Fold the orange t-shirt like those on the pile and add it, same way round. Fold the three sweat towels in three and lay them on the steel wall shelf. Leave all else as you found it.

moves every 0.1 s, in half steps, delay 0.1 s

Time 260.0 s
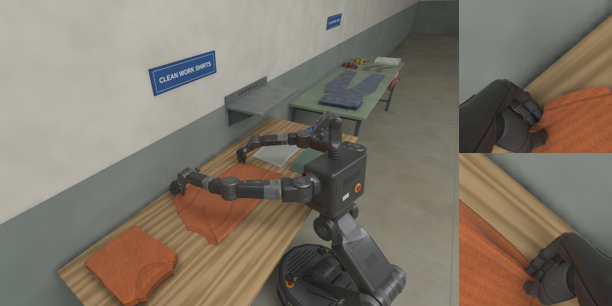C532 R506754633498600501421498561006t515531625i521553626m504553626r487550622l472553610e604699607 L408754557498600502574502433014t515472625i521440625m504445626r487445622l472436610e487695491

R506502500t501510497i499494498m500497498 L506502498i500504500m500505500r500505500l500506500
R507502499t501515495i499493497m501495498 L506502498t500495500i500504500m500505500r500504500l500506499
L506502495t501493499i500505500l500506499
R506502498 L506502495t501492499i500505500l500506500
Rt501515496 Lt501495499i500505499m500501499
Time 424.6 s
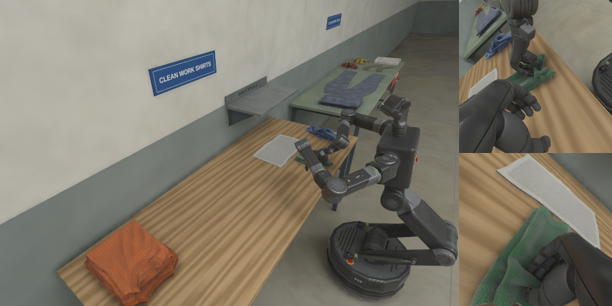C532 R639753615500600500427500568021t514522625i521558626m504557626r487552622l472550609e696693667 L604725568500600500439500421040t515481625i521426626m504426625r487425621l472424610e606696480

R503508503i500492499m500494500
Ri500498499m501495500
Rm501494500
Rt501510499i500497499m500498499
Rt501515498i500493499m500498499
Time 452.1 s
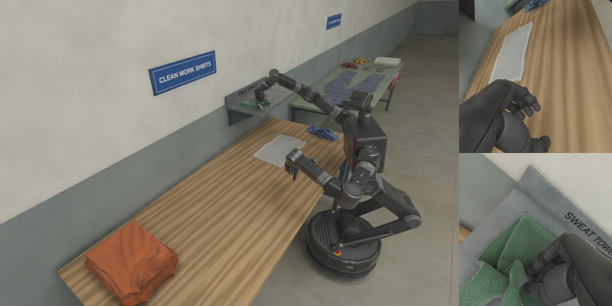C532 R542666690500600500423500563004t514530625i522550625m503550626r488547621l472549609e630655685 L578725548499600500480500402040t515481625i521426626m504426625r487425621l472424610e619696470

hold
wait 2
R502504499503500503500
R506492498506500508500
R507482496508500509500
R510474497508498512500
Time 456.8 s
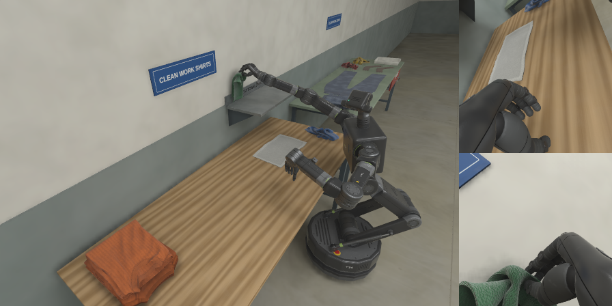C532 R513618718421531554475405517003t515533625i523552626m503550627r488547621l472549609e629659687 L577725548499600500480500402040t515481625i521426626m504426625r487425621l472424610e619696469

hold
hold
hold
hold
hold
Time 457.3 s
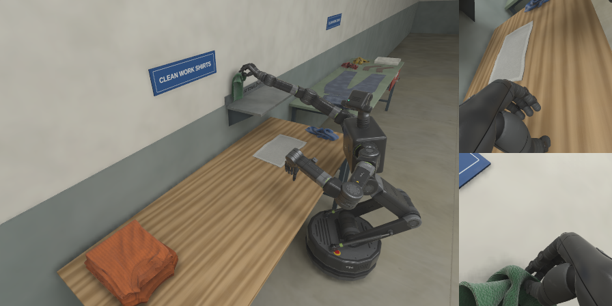C532 R513618718421531554475405517003t515533625i523552626m503550627r488547621l472549609e629659687 L577725548499600500480500402040t515481625i521426626m504426625r487425621l472424610e619696469

hold
hold
hold
hold
hold
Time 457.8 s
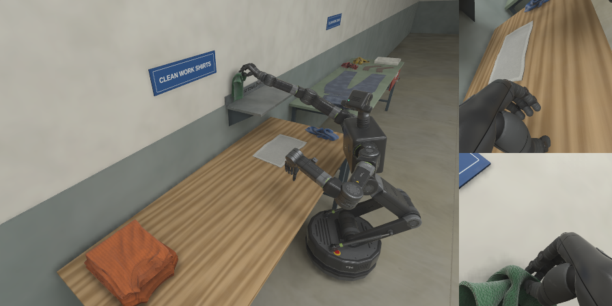C532 R513618718421531554475405517003t515533625i523552626m503550627r488547621l472549609e629659687 L577725548499600500480500402040t515481625i521426626m504426625r487425621l472424610e619696469

hold
hold
hold
hold
R501504502
R501510502500500500500
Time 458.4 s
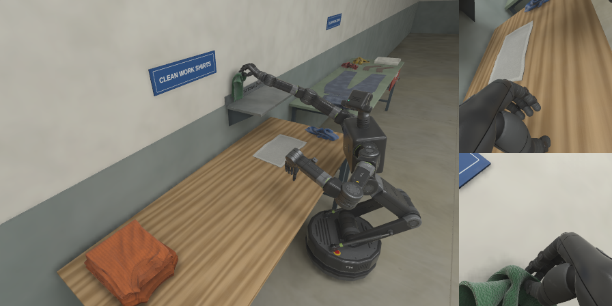C532 R513618718421531554475405517003t515533625i523552626m503550627r488547621l472549609e629659687 L577725548499600500480500402040t515481625i521426626m504426625r487425621l472424610e619696469

R501514502499500498500e503500503
R503514503497500497500
R507510499497500497500
R512510495496500495500
R518504490495502491500
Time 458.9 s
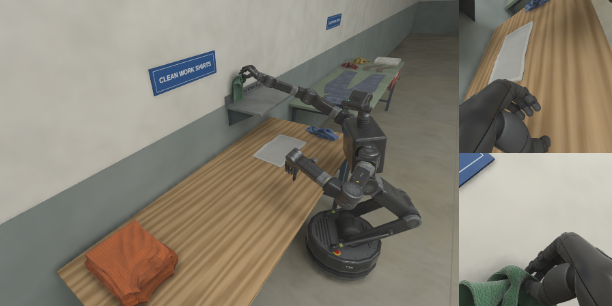C532 R513621718422533553473406519003t515533625i523552626m503550627r488547621l472549609e630659689 L577725548499600500480500402040t515481625i521426626m504426625r487425621l472424610e619696469

R524502485492502488500
R528502481490502485500
R530504480489502483500
R530508480487502482500
R528512481487502482500
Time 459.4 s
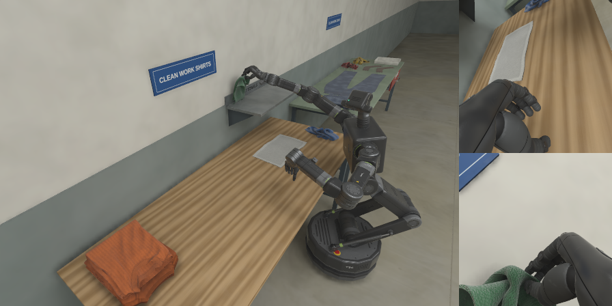C532 R517623714426543552465410525003t515532625i523552626m503550627r488547621l472549609e634657692 L577725548499600500480500402040t515481625i521426626m504426625r487425621l472424610e619696469

R527516482486502480500
R528518481485500479500
R528520481485500479500
R528522481485502476500
R528524481484502475500
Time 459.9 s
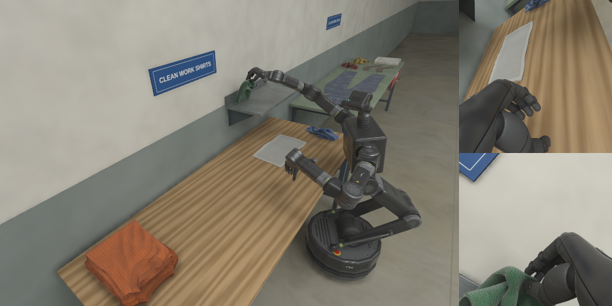C532 R525629708437563545449422537003t515532625i523551626m503549626r488547621l472549609e637655694 L577725548499600500480500402040t515481625i521426626m504426625r487425621l472424610e619696469

R527524479482502476500e502486490
R528526481482502476500e501482489
R527528482481502474500
R527530482481502474500
R525528484482502476500
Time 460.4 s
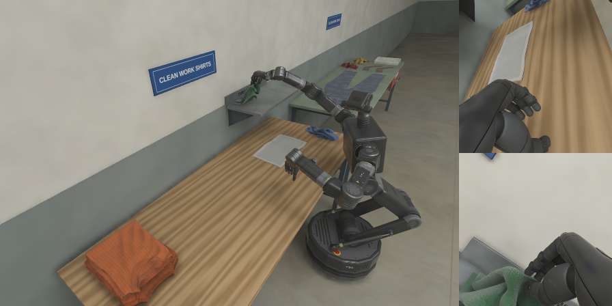C532 R532637703454582535435442549003t514531625i523550626m503549626r488547621l472549609e638651692 L577725548499600500480500402040t515481625i521426626m504426625r487425621l472424610e619696469

R525530486483502477500
R522532486483502477500
R519534489485502479500
R513532491487502482500
R506532498488502486500
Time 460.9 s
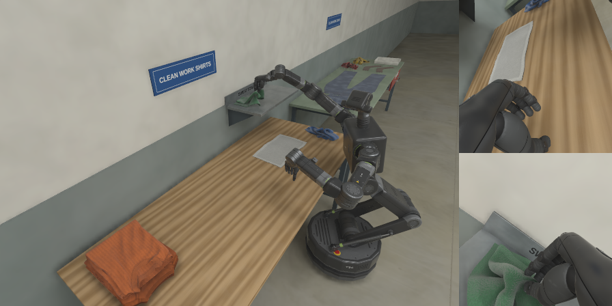C532 R538646698472593522426464557003t514531625i523550625m503549626r488547621l472549609e636651690 L577725548499600500480500402040t515481625i521426626m504426625r487425621l472424610e619696469

R498534504490504488500
R494534508491504489500
R494530508492502488500
R495528507494500490500
R498528504494500492500
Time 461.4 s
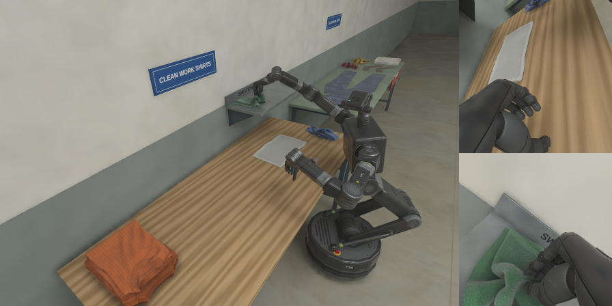C532 R538655698482597514425477562003t514531625i523549625m503548626r488547621l472549609e633653687 L577725548499600500480500402040t515481625i521426626m504426625r487425621l472424610e619696469

R500526503494500492500
R501520504494502492500
R504516499495500494500
R510512497495500494500
R516510494496500495500 L501498502
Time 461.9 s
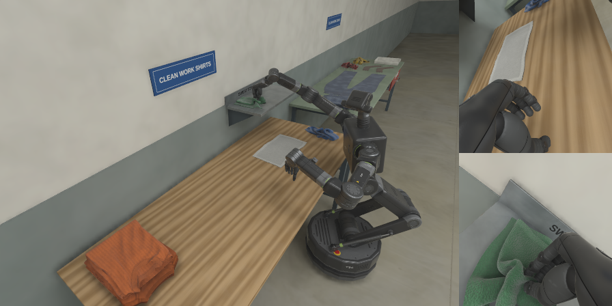C532 R537662699490599508423487563003t514531625i523549625m503548626r488547621l472549609e630655686 L577725548499600500480500402040t515481625i521426626m504426625r487425621l472424610e619696469

R521506490496500495500
R521504487496500495500
R518504487496500495500
R515506490496500495500
R515506493496500495500
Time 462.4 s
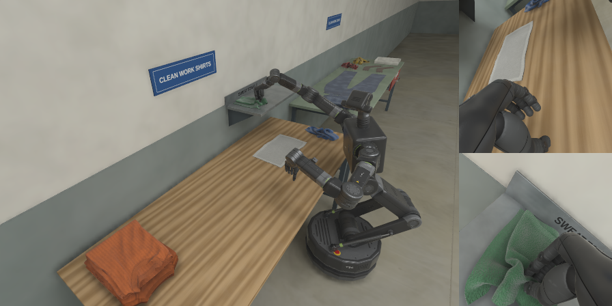C532 R541664696494600505423492563003t514531625i522549625m503548626r488547621l472549609e632656689 L577725548499600500480500402040t515481625i521426626m504426625r487425621l472424610e619696469

R513506494496500495500e505496503
R513506494
R512504492497500497500
R510506494
R509506495497500497500
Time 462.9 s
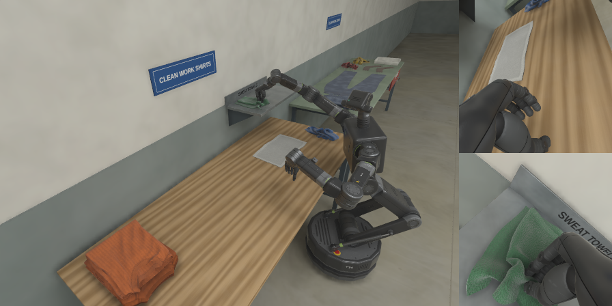C532 R544665694497600503423496563002t514531625i522549625m503548625r488547621l472549609e633656690 L577725548499600500480500402040t515481625i521426626m504426625r487425621l472424610e619696470

R509506498
hold
hold
hold
R506504498
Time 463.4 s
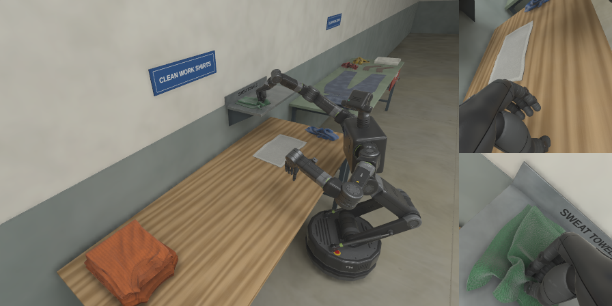C532 R545666693498600502423498563002t514531625i522549625m503548625r488547621l472549609e634656691 L577725548499600500480500402040t515481625i521426626m504426625r487425621l472424610e619696470

R510506497501500502500t502513496i498496498m501500499r499505501l499504501
R512504495503500503500t501502498i499510501m500512500r499511501l498513501
R512504495503500503500t501492500i499519501m500520501r499522502l499521501
R512504495503500503500t501489500i499520499m500517500r500524501l501521500
R512504495501500504500t501487500i499519498m501517499r501519499l502513499
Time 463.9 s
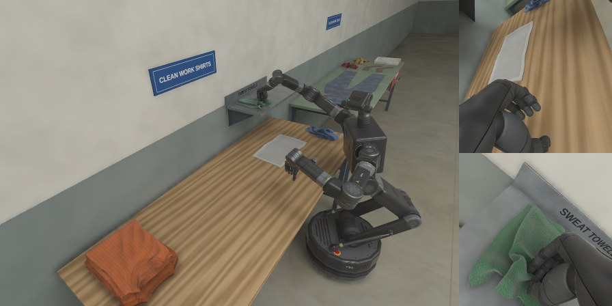C532 R547666691497600503423496563011t514532624i522558626m504558625r487557622l470561610e635656693 L577725548499600500480500402040t515481625i521426626m504426625r487425621l472424610e619696470

R512504495501500504500t501490500i499514498m501514499r501510498l502507499
R512502495503500503500t500493500i499509499m501512500r500502499
R510500494503500503500i500500501r500499500
R510500494503500503500t500506500i501499501m500501501r500496500l500499500
R510500494503500503500t500513499i501496501m499496501
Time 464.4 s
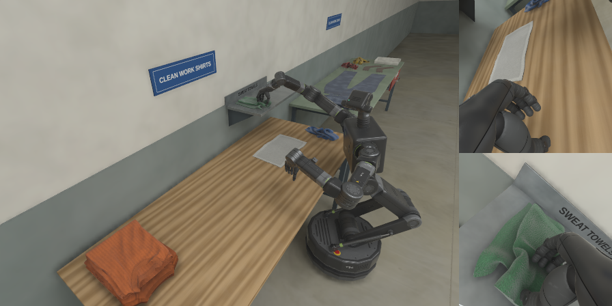C532 R549667690494600505423492563045t515518624i520578624m505578624r488575621l473575610e638658696 L577725548499600500480500402040t515481625i521426626m504426625r487425621l472424610e619696470

R510500494503500503500t501518497i500494499m499494500
R507500496
R506498500m500496499r500499500l500499500
R504488499501500502500t500501500i500498500r500498500l500498500
R504474499503500503500t499498501i500500501m500498500
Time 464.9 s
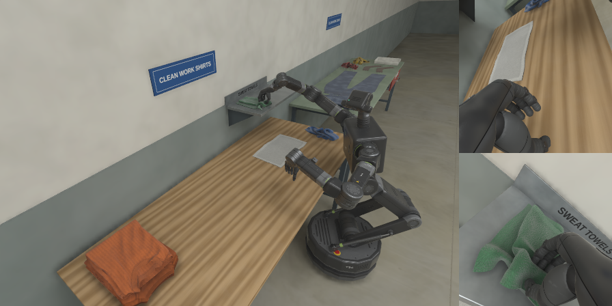C532 R551668689492599507423489563023t516535622i521572624m504573625r488571621l473574610e639658698 L577725548499600500480500402040t515481625i521426626m504426625r487425621l472424610e619696470

R506464498504500507500t499496502r500498500l500498500
R506460498505500509500t499496501l500498500
R509458498508500509500r500498500l500498500
R510458497509500511500t500490501m500501501r500504500l500504500
R513460494510498512500e518482503
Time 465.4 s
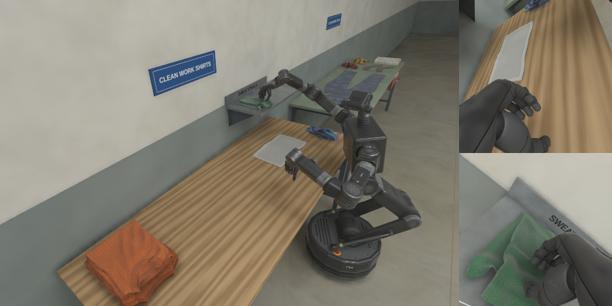C532 R551659688486598511424482562026t515530623i521572625m504571625r488569621l472571610e640655697 L577725548499600500480500402040t515481625i521426626m504426625r487425621l472424610e619696470

R516462494510498515500e519486507
R519468494510496515500
R519474494509496513500
R516480497509498511500
R513484497508498509500
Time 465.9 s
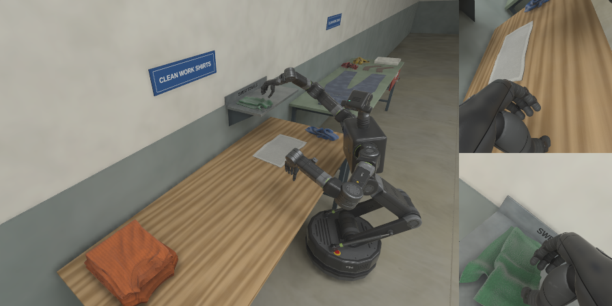C532 R554651687474595520425468558036t515522624i521572625m504573626r488573621l472575610e644653699 L577725548499600500480500402040t515481625i521426626m504426625r487425621l472424610e619696470

R509492498
hold
hold
hold
R503498500
R510498499501498502500t500495500i500505500m500505500r500505500l500505500 L503498503t500505500i500495500m500495500r500495500l500495500
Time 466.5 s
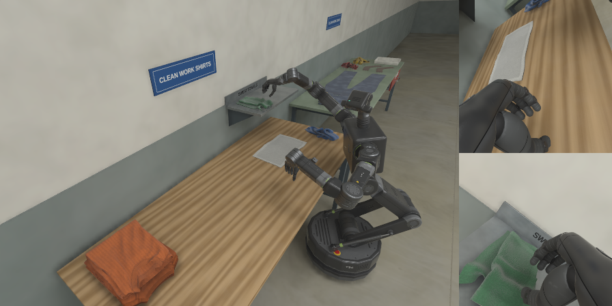C532 R556649686470593523426463556036t515522624i521572625m504573626r488573621l472575610e646653700 L577725548499600500480500402040t515481625i521426626m504426625r487425621l472424610e619696470

R523498493501494502500t500493500i500507500m500507500r500507500l500507500 L502498509l500494500
R535498489500492503500 L502498514
R542500488500490503500 L501498517
R544502486501488502500 L501498517
R545504485501488502500t500499500 L503498519
